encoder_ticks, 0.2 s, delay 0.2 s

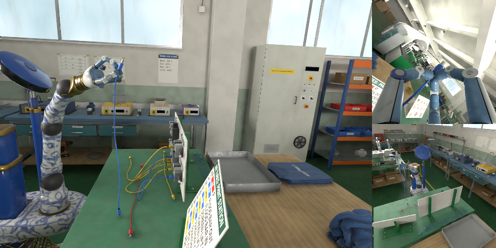R joints 46 8 -7 48 72 29 3, 491 -350 628, 87 -36 34, -49 -73 47, 6, tips 0 -10 132, 10 6 131, -9 6 133. Torso joints 297. Base. Camera 627 -1219 647, 13 96 -24, 99 -12 4
2569,2145,1974,2598,2863,2380,2080,6,0,-10,132,10,6,131,-9,6,133,297,0,0,2048

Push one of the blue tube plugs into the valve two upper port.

2469,2089,1961,2639,2572,2453,2310,0,0,-8,131,9,5,130,-6,3,131,297,0,0,2048
